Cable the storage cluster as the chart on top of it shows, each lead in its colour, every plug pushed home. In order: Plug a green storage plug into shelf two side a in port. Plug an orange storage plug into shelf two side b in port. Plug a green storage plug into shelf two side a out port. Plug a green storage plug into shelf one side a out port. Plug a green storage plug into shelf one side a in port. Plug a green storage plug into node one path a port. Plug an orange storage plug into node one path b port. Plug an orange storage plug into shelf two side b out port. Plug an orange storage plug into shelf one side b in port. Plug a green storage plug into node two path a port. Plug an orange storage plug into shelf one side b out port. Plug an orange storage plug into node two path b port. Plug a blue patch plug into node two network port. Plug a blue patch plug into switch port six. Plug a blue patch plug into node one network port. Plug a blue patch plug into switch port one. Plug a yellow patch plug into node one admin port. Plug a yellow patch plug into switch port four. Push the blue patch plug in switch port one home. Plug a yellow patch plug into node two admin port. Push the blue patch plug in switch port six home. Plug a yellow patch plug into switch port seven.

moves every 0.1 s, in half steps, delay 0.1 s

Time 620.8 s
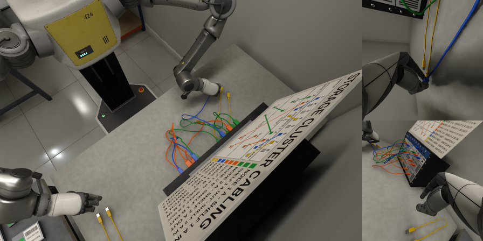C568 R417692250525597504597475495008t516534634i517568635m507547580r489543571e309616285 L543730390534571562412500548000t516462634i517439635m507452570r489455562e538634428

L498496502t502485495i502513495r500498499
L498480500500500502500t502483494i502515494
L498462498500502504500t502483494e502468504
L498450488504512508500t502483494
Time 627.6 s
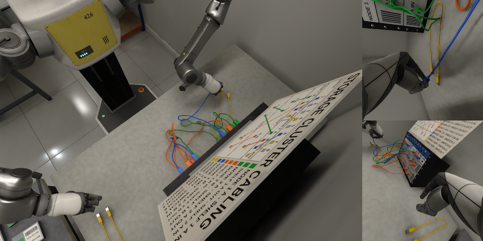C568 R417692250525597504597475495008t516534634i517568635m507547580r489543571e309616285 L543717386536570562420489559000t517460634i517439636m507452568r489453560e538623432

L502558516494484490500
L500546506
L498538502500500498500t505470487i506531485
L500530502t504478491i504523490m499499499r500500499
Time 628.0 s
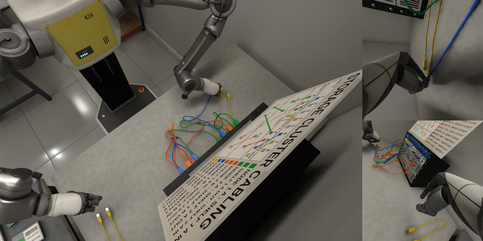C568 R417692250525597504597475495008t516534634i517568635m507547580r489543571e309616285 L543731390534571562412500548000t517460634i517439636m507452568r489453560e538634429

L500518502t504485495i503516494
hold
Lt504485495
Lt504485495
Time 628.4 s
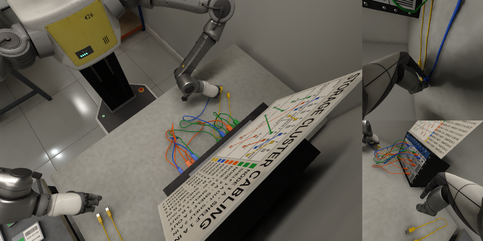C568 R417692250525597504597475495008t516534634i517568635m507547580r489543571e309616285 L543735390534570562412500548000t517461634i519438636m507451567r489453559e537638427

Lt503488496i501512495
Lt501496499i500504499
Lt500501500i500499500
hold
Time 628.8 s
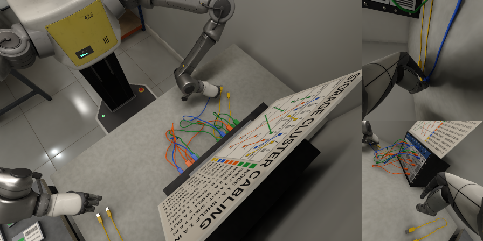C568 R417692250525597504597475495008t516534634i517568635m507547580r489543571e309616285 L543735390534570562412500548001t517461634i517438636m507451567r489453559e537638427

Lt500501500i501500500
Li500499500
Lt500503500i500497500m500500501r500500501
Lt499507499i499492499m500502503r500502504
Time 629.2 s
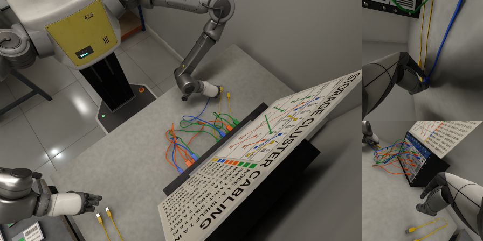C568 R417692250525597504597475495008t516534634i517568635m507547580r489543571e309616285 L544735390534570562412500548004t516463634i518436636m507451567r489453559e537638427

Lt499508500i499491499m500504506r500502505
Li498494500m500501505r500501506
Lt500502500m500500508r500501506
Li499500500m500500506r500501506
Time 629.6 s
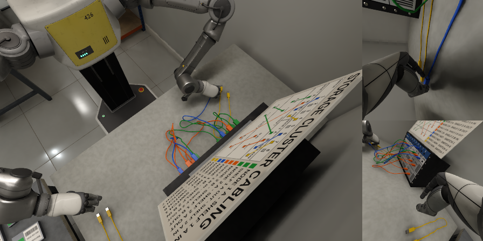C568 R417692250525597504597475495008t516534634i517568635m507547580r489543571e309616285 L544735390534570562412500548013t515470634i517428635m507454572r489455564e537638427

L498496500m500500505r500501505
L494482492
L488466484m500500502
L484454476m500500502e498474482
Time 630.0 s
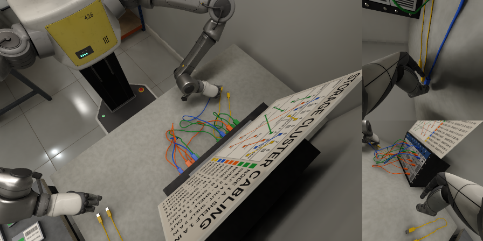C568 R417692250525597504597475495008t516534634i517568635m507547580r489543571e309616285 L543734389535570562413500548014t515470634i516427635m507453578r489456571e537637427

Re506502496 L484450474e498468480
L492456488e500472490
L500468504
L504482508
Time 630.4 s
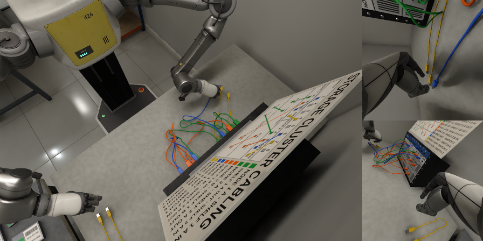C568 R417692249525597504597475495008t516534634i517568635m507547580r489543571e309616285 L540724385535571562413500549014t515470634i516427635m507454580r489456571e537631425

L502494506
hold
hold
hold
L500500502
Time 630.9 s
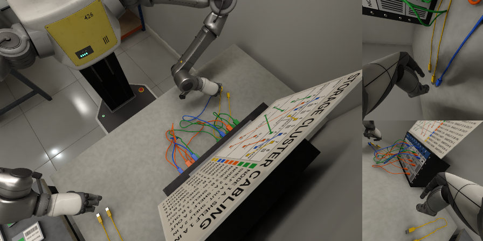C568 R417692250525597504597475495008t516534634i517568635m507547580r489543571e309616285 L541722386534570562413500548014t515470634i516427635m507454580r489456571e537629426

L502510506498498500500t500498501i500503500
L506526512498496500500t500498500i500503499
L510542516500492500500t501487497i502514496m500499498r500500498
L512554520500490500500t500499500i500502500m500499501r500501500
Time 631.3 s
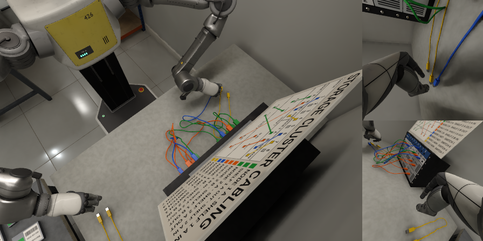C568 R417692250525597504597475495008t516534634i517568635m507547580r489543571e309616285 L542726387533571562411500546011t515469634i517430635m507453580r489456571e537631427

L508554518500492500500t500492498i501506499m500499500r500500499e496536490
L504542510t501484494i502514495m500500498r500500498e496526488
L500526504t499502500i499499500m500500501r500500501
Lt499507502i499493502
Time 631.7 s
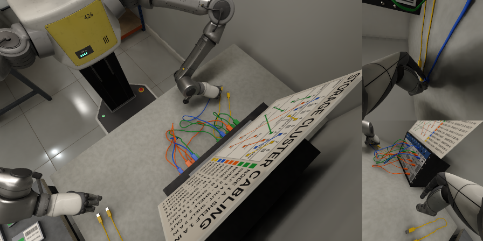C568 R417692250525597504597475495008t516534634i517568635m507547580r489543571e309616285 L543736390530570564409500542000t517461632i517438633m507453578r489456569e537638425

L500506504498500502500t499508503i499492503m500500502
Lt499507502i499493502
L500502504
Lt500498501i500500501
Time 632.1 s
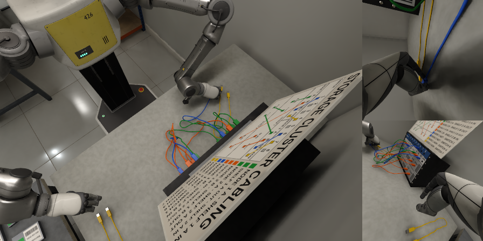C568 R417692250525597504597475495008t516534634i517568635m507547580r489543571e309616285 L543737389530571564409500542008t516467634i517433635m507453580r489457571e537639425

Lt501495500i500503500
Lt501494500i500504500
Lt502492499i501506500
hold
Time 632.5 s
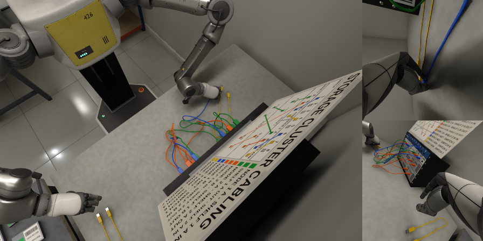C568 R417692250525597504597475495008t516534634i517568635m507547580r489543571e309616285 L543736389530571564409500542007t516466635i517434636m507453580r489457571e537639425

Lt502491499i501507499
Li501509499
Lt501493499
Lt501492498i501508498
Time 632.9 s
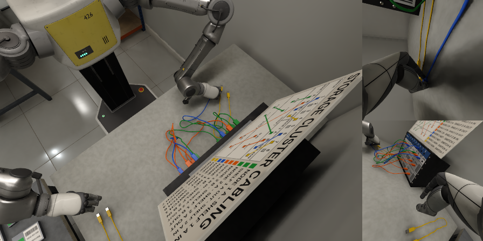C568 R417692250525597504597475495008t516534634i517568635m507547580r489543571e309616285 L543736389530571564409500542001t516463635i517438637m507453580r489457571e537639425

Lt502482494i503517493m500500497r500499497
Lt503472489i505526488r500500497
Lt504470487i506528486m500500496r500500497
L500496506t504469487i506528487m500500497r500500497
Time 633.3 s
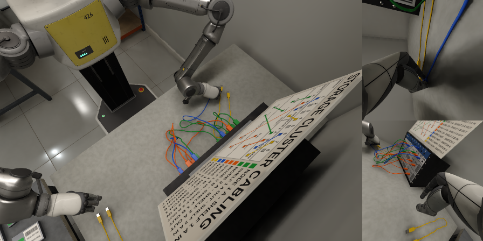C568 R417692250525597504597475495008t516534634i517568635m507547580r489543571e309616285 L543736389530571564409500542000t516461635i517439636m507453577r489457569e537639425

L500484504t503470487m500500497r500500497
L502474502t503474490i505525489m500500497r500500497
L500470502t502482494i503518493m500500497r500500497
L498476502t502485495i503515495m500500497r500499497
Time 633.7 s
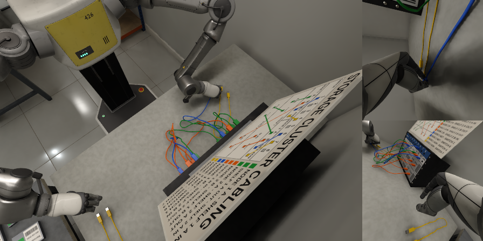C568 R417692250525597504597475495008t516534634i517568635m507547580r489543571e309616285 L543733390530571564409500542000t517461635i517439636m507452574r489456565e537637427

L498486502t502485495m500500497r500499497
L500496502t502485495m500500497r500499497
Lt502485495m500500497r500499498
hold
